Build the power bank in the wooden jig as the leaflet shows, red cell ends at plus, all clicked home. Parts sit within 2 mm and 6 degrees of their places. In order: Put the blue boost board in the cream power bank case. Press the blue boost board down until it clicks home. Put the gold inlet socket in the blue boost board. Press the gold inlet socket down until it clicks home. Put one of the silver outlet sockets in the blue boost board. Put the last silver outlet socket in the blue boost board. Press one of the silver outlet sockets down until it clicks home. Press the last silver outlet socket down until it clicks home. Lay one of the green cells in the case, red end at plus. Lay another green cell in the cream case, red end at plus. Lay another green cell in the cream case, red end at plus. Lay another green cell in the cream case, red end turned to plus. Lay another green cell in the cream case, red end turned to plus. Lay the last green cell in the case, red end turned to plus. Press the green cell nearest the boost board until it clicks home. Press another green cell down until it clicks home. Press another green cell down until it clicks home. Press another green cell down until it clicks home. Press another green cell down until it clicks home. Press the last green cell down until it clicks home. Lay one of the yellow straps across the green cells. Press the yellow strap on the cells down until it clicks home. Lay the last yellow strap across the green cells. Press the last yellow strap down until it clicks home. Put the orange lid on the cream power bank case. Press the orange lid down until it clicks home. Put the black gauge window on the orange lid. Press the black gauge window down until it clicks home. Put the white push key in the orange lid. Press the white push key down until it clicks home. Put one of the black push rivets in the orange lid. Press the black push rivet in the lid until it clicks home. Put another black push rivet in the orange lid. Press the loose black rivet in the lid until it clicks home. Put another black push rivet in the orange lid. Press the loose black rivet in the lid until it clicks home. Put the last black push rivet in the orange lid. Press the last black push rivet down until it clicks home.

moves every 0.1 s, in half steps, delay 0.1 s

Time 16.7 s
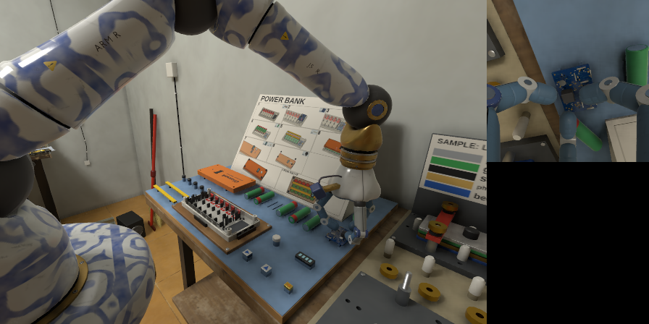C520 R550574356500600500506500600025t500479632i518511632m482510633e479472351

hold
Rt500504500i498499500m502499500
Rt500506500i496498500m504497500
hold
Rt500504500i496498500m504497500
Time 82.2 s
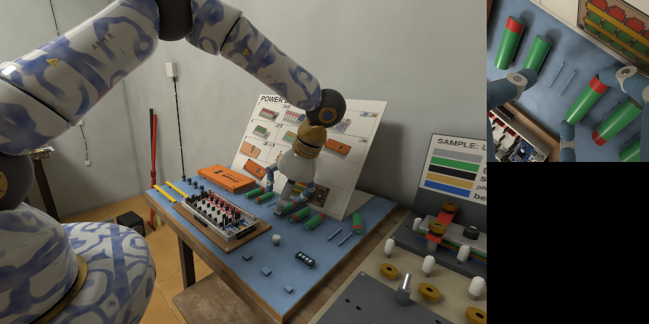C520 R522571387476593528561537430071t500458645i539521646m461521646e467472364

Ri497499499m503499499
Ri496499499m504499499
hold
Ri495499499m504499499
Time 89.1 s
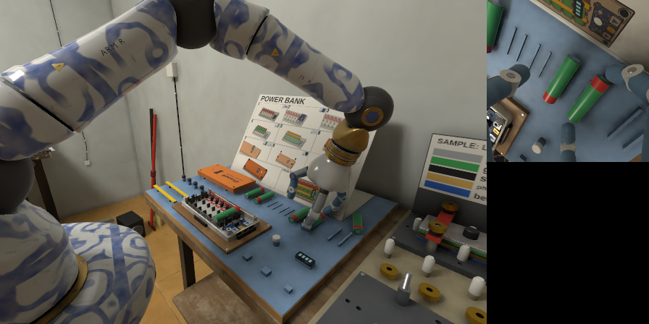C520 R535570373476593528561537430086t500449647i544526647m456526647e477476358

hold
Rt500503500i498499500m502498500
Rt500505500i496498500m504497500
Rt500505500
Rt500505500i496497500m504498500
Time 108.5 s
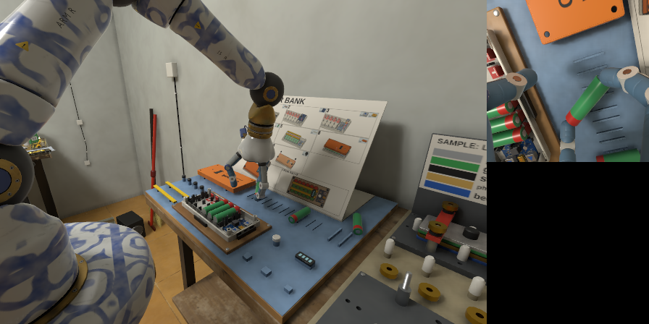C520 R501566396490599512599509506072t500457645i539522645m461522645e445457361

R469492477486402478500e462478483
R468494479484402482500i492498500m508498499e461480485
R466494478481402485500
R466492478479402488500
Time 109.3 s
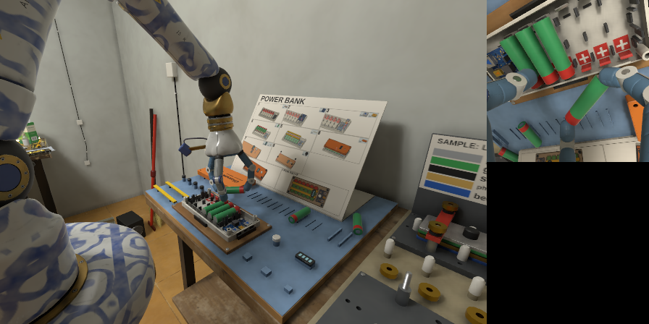C520 R487563385514598486505514599071t500457645i538521646m462521645e432449352

R470494480465414504500i491499498e478496495
R473496481469424506500m509498498e481498498
R482504487476444505500i490498498m510498498
R489510491483466503500
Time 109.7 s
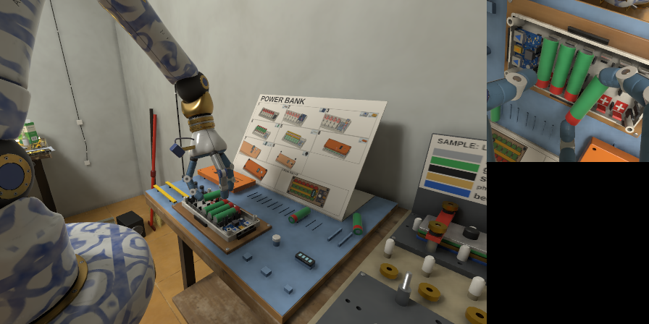C520 R481562381524594475448534578071t500457645i538521645m462521645e429448351

R495510496492486503500
R498504499497496501500
Ri489499498m510499498
hold
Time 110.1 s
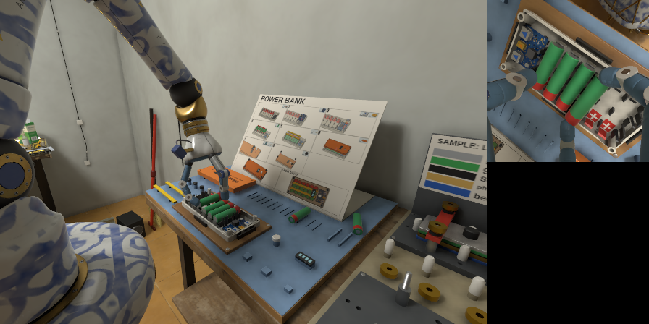C520 R481564380526592472439538569071t500457645i538521645m462521645e428449353

Rm511499498
R500504500503502499500
R499508502
R499510502503502499500i489498498
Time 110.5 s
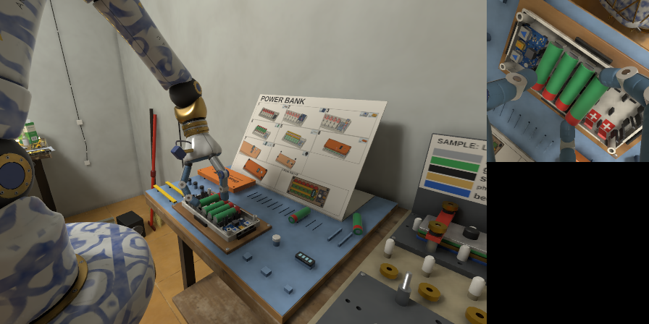C520 R480565380526593472440538570071t500457645i538522645m462522645e428449353

R499510502i488498498
R500510500m512498498
R500510500
hold
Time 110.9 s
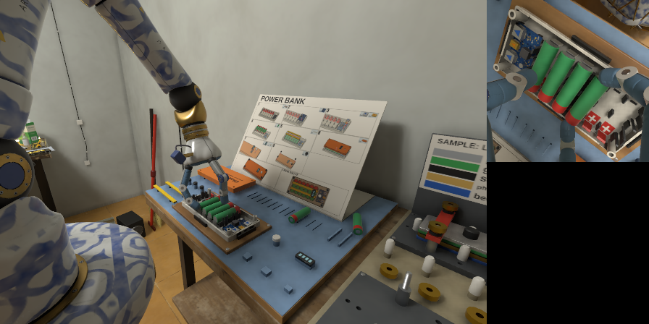C520 R480567381526593473440537571071t500457645i538521645m462522645e429450354

R501498498m513498498
hold
R500498500i487499498
hold
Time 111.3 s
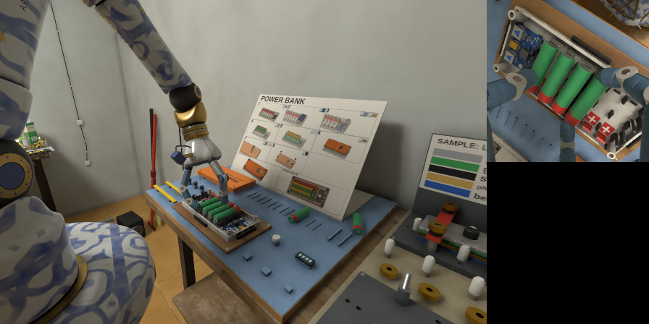C520 R480567381526593473440537571071t500457645i538521645m462521645e429450354

hold
Rm513498498
R500498500t500497501i489501500m511500500
R500496500i490501500
R500496500t500496501i491502501m509501501
Rt500495500i494502500m506502500
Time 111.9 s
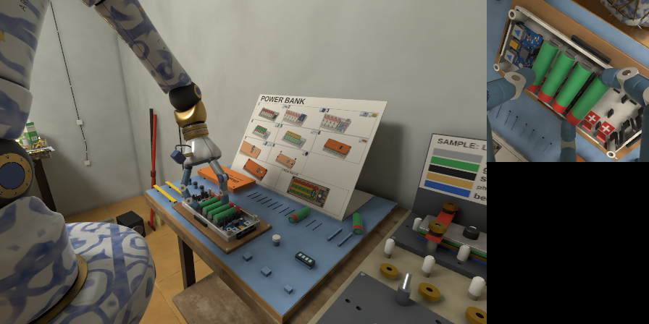C520 R480566381526593473440537571074t500454646i538524646m462523647e429450354

Rt500496500i495501500m505502500
Ri496501500m504502500
hold
Ri497501500m503501500
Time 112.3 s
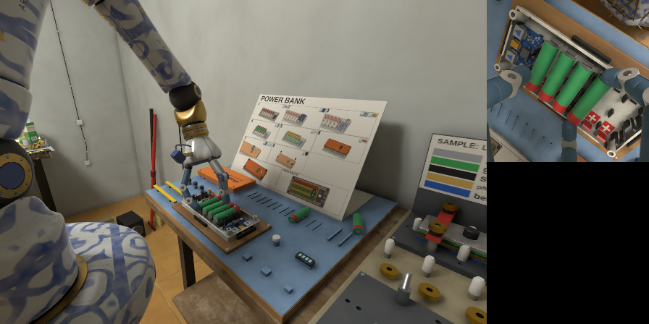C520 R480566381526593473440537571078t500450646i539525647m461525647e429450354

Ri498500499m502501499
Rm501501499
Ri499500499m500501499
Ri500499500
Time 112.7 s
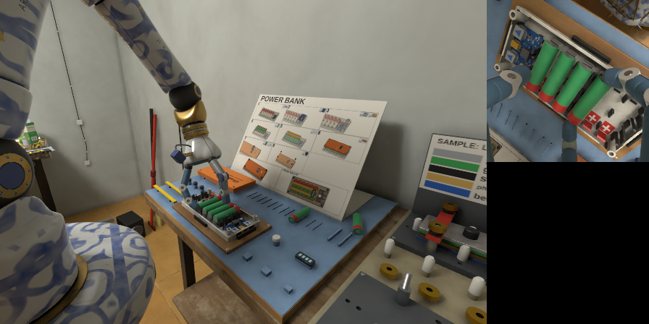C520 R480566381526593473440537571079t500450646i539525646m461525647e429450354

Ri501500500m499501500
Rm499500500
Ri501500500
Ri502500500m498499500
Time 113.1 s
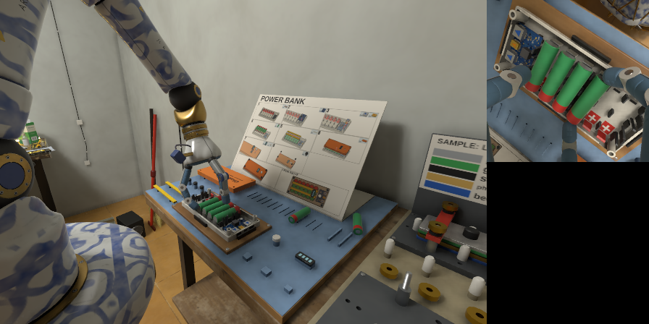C520 R480566381526593473440537571081t500450646i541525646m459525646e429450354

Ri503500500m497500500
R500498500
R500492500
R505486498m499500500
R521478496
R546476494t500499500
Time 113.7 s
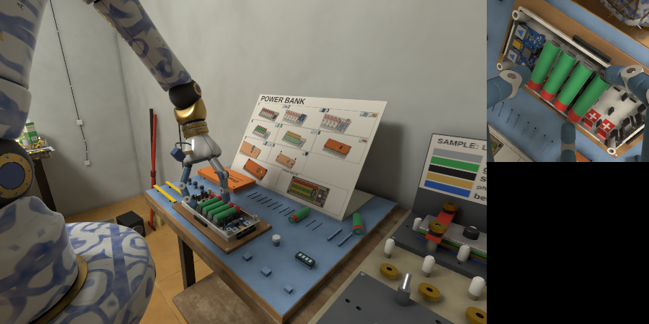C520 R481564380526593473440537571083t500450646i543525646m457525646e429449352

R581486490500498500500
R605496485i501500500m499500500
R616498486
R618498485t500499500i501501500m499501500
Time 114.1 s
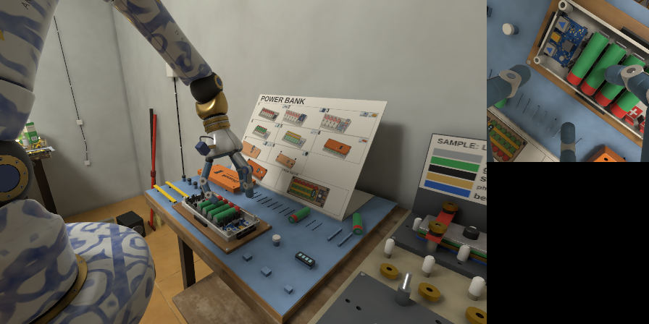C520 R499562378526593473440537570084t500450646i543525646m457525646e438451355

R620500486500498500500
R616502486
R605502485
R584506489e547532517
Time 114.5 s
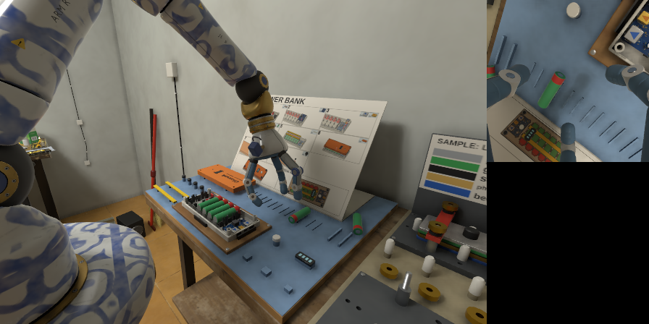C520 R524562375525593473439537570086t500449646i544526646m456526646e453458358

R553516493
R527520499
R509512500
R502504501500500500500
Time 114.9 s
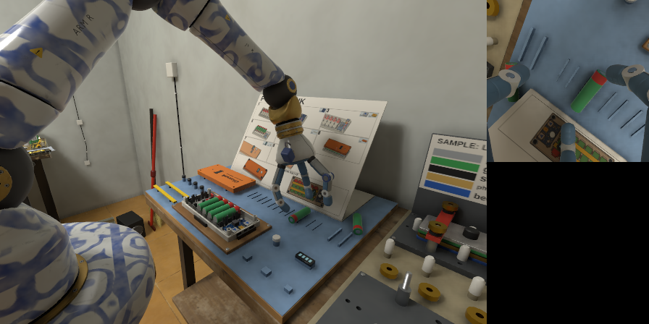C520 R535565373525593473439537570086t500449646i544526646m456526646e457462360

hold
R500500500
R499504497
R499516497
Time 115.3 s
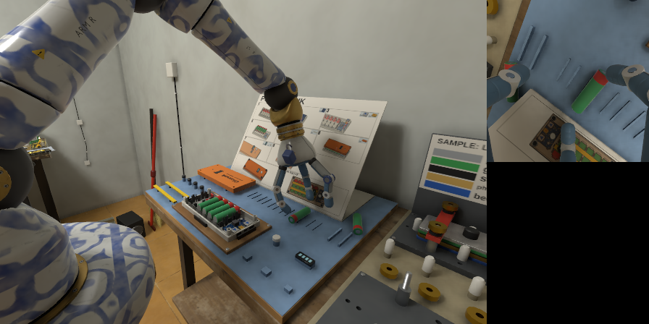C520 R535565373525593473439537570086t500449646i544526646m456526646e458463360

R501526498
R500526500498500499500
R500520500
R500512500
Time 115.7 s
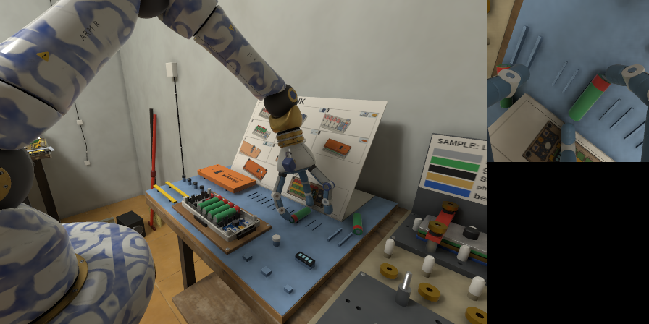C520 R535570373526593472439538570086t500449646i544526646m456526646e459465362

hold
hold
Rt500505500i496497500m504497500
hold
Rt500505500i496497500m504497500
